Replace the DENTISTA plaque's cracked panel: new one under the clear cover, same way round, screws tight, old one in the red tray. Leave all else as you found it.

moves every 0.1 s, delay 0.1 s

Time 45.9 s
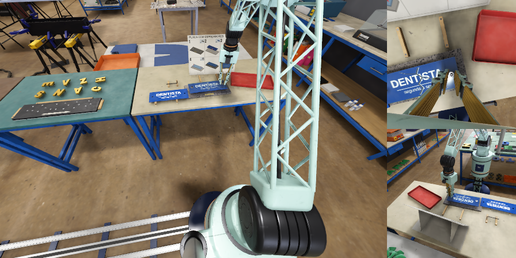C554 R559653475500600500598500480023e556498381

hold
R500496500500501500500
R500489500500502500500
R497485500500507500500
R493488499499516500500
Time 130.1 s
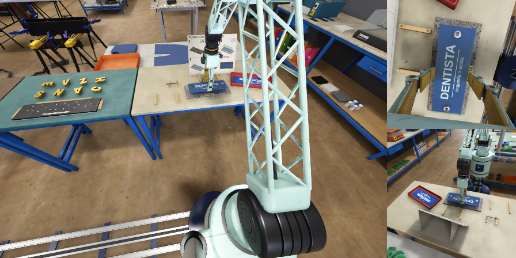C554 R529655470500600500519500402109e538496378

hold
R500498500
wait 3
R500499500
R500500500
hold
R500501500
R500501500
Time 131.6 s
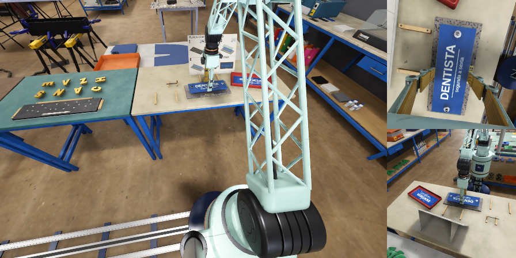C554 R529656470500600500519500402109e538496379

R500501500500500500512
hold
hold
hold
R500499500
R500491500
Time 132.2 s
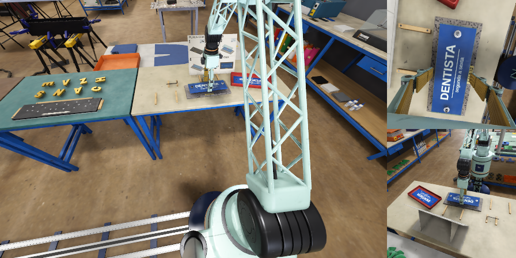C554 R529656470500600500519500402122e538496379

R499482500500499500500
R495479499500493500500
R490483498500486500500
R483488497499477500500
R477491495499469500500
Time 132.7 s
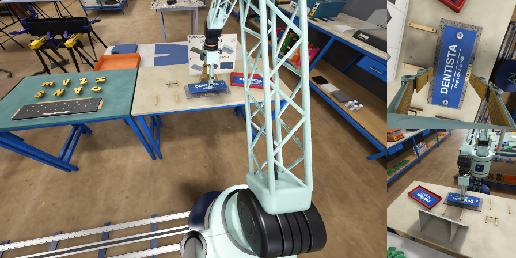C554 R526648469500600501532501405122e536492375

R473494495500464500500
R472495495500462500500
R472496495500462500500
R472498495500463500500
R472498494500463500500
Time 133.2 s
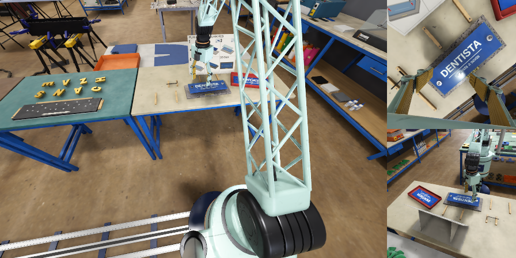C554 R512645466500600500585500447122e528490372

R472499495500463500500
R476501496500467501500
R481503496500473501500
R488507498500484501500
R494509499500493501500
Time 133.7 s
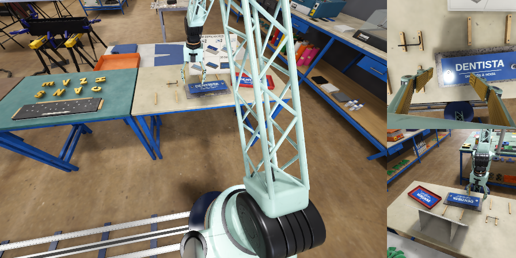C554 R499645464500600501600500503122e521491372

R498508500499498501500
hold
R500501500500500500500
hold
hold
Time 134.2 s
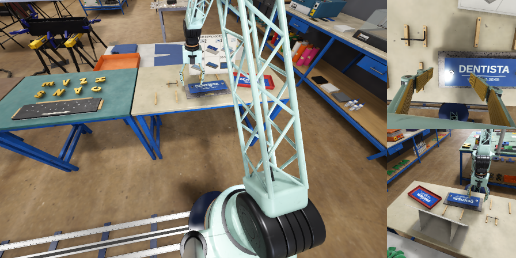C554 R498648464500600500600500507122e521492373

hold
R499506500500500500460
R499511500500500500460
R500513500500500500460
R500509500500500500460
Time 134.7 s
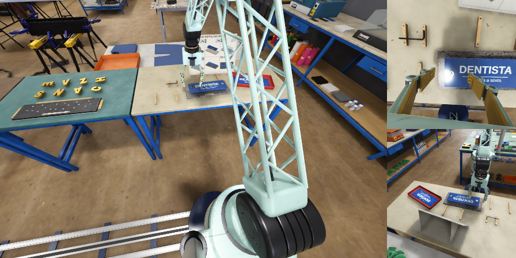C554 R498652464500600500600500507096e521494374

R500504500500500500460
R500502500500500500460
R500500500501500500460
hold
hold
